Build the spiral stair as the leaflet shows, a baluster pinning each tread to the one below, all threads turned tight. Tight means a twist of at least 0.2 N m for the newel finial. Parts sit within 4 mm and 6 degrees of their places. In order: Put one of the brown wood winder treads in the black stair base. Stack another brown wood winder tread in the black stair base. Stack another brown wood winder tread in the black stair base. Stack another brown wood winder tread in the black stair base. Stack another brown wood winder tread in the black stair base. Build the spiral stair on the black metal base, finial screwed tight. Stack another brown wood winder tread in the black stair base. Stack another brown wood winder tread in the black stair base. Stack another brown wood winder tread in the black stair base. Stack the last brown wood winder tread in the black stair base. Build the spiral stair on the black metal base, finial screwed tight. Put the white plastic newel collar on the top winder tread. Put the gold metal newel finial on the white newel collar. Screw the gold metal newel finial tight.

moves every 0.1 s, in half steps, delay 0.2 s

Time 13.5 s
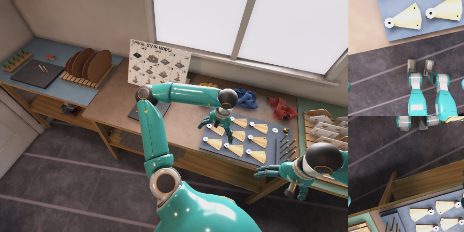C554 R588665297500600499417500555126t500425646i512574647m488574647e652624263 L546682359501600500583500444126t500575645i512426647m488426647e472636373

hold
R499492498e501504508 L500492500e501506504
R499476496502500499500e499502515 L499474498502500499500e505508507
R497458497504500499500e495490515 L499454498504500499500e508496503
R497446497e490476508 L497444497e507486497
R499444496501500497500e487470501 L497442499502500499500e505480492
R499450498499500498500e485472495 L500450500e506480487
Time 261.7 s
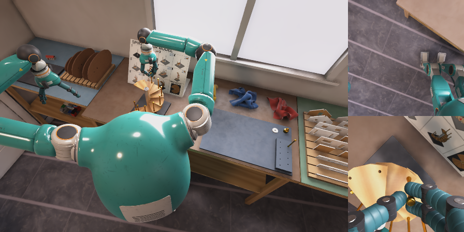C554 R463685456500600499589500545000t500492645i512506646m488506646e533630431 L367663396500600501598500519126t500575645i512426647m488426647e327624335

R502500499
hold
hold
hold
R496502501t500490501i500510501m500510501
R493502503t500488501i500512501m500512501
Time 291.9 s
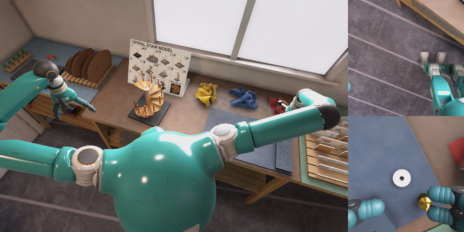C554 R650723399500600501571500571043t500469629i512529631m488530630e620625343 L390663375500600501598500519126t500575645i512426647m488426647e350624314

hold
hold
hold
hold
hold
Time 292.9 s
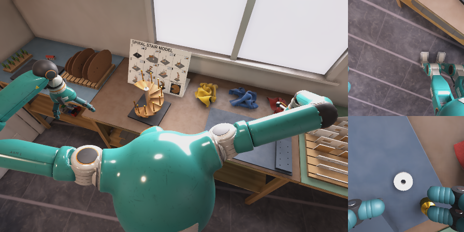C554 R650728398500600501570500571043t500469629i512529631m488530630e620626345 L390663375500600501598500519126t500575645i512426647m488426647e350624314

R499546498
R500522500
hold
R500500500
hold
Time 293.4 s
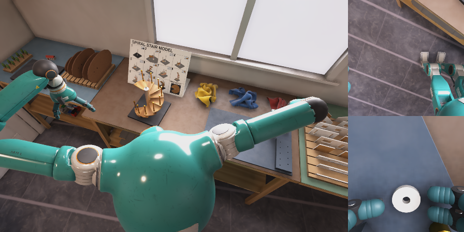C554 R649742397500600500570500572043t500469629i512529631m488530630e620631353 L390663375500600501598500519126t500575645i512426647m488426647e350624314

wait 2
R500506500t500509500i500492500m500492500
R500510500t500502500i500499500m500499500
R500508500t500503499i500498499m500498499
R500504500t500502500i500495500m500495500
R499502498i500495500m500495500
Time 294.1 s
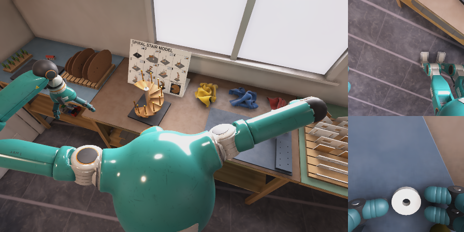C554 R649743397500600501570500572035t500474629i512526631m488526631e619631353 L390663375500600501598500519126t500575645i512426647m488426647e350624314

R499502498t500503501
Rt500503500i500496500m500496500
Rt500503500
Rt500503500
Rt500499500i500499500m500499500
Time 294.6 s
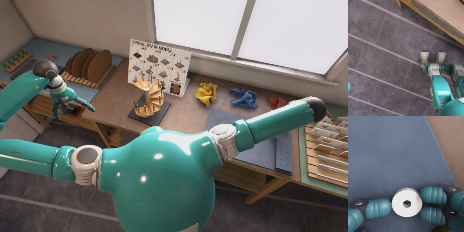C554 R649744397500600501570500572028t500477630i512521630m488521630e619632353 L390663375500600501598500519126t500575645i512426647m488426647e350624314

Rt500501498i500498499m500498499
R500494500t500503497i500497498m500497498
R502484499t500504498
R502470499t500505499i500496499m500496499
R500456500
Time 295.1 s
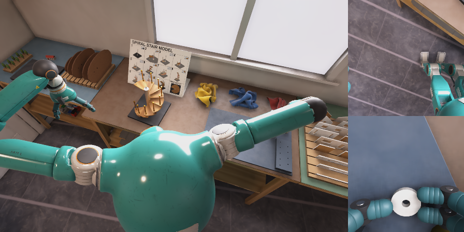C554 R649743397500600501570500572024t500478628i512519630m488519630e619631353 L390663375500600501598500519126t500575645i512426647m488426647e350624314

R496434501
R492418501498498501500i500495498
R470428505
R443448509500496500500
R412462517500494500500
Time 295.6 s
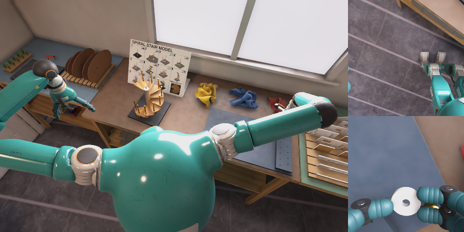C554 R648727397500600500569500572024t500478629i512519630m488519630e620625344 L390663375500600501598500519126t500575645i512426647m488426647e350624314

R388466522500492500500e499492477
R376468525500492500500t500504498i500496499
R375466525501492502500
R376468523499492503500
R374468523499492503500
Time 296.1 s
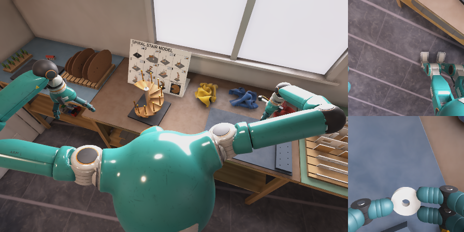C554 R620716403500600501564499576024t500478630i512519631m488519630e619621337 L390663375500600501598500519126t500575645i512426647m488426647e350623314

R373468526501490502500i500497498m500497499
R375468525500490500500t500503498
R374468523498492501500
R372466524499492503500i500497499
R373466526501492502500
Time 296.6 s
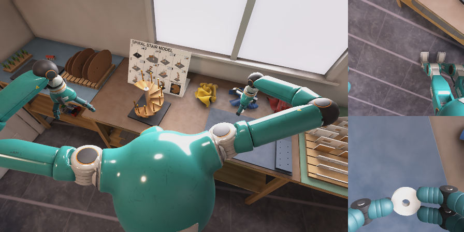C554 R586707409500600501558499582024t500478629i512519630m488519630e619622344 L390663375500600501598500519126t500575645i512426647m488426647e350623314

R375466525501492502500
R374468523501490502500e465514597
R374468523501490502500e449508601
R373466526501492502500e437508604
R374468523498492501500e428506601
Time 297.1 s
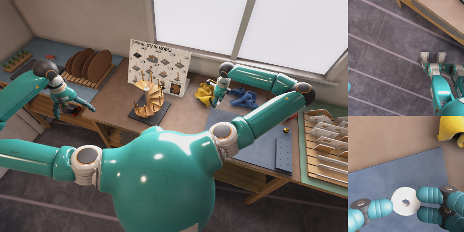C554 R552698415499600502551499586024t500478629i512518630m488519630e613627367 L390663375500600501598500519126t500575645i512426647m488426647e350623314

R374464523501490502500e416500593
R374466523501490502500e409496585
R374468523501492502500e399494578
R374468523500492500500
R372462524501492502500
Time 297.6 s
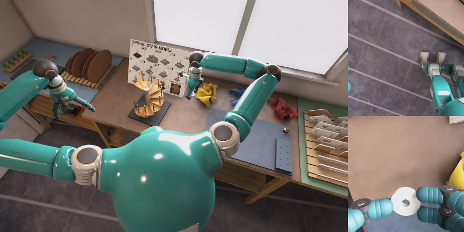C554 R518689422499600501543499590024t500478629i512518630m488519630e592628393 L390663375500600501598500519126t500575645i512426647m488426647e350623314

R374468523501490502500
R376472523501490502500
R374474523501492502500
R372476524501492502500e372488513
R378480522503492501500
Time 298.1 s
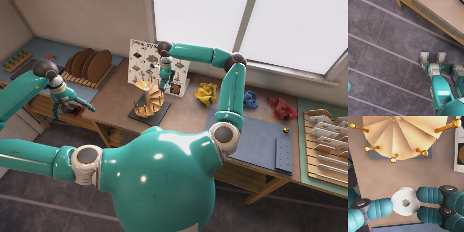C554 R484680429498600501536500593024t500478629i512518630m488519630e561626408 L390663375500600501598500519126t500575645i512426647m488426647e350624314

R398490518503492501500
R422502513501494502500
R459504510
R487502505
hold
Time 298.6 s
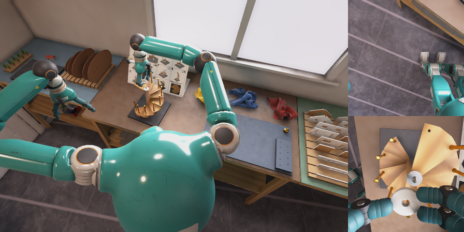C554 R456678433498600501530500595024t500478629i512518630m488519630e530625409 L390663375500600500598500519126t500575645i512426647m488426647e350624314

hold
R505516507
R509534512496500500500
R512546515494500500500
R512548515494500500500
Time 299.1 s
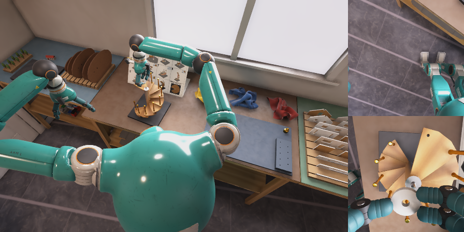C554 R456680435498600501530499595024t500478629i512518630m488519630e528626409 L390663375500600501598500519126t500575645i512426647m488426647e350624314

R509546512496500500500
R502542506
R501532502e501510502
R500524500
R501514502500500500500
